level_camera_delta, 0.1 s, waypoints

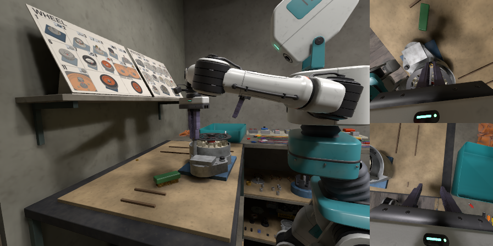R 320 89 1113, -35 93 14, 37 0 93, 60. L 37 142 738, 0 100 0, -75 0 67, 12. Base. Camera 1153, 0 11 99, 100 3 0

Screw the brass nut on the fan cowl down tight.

R500499500499502499500 L500500501500580500488 B500500500
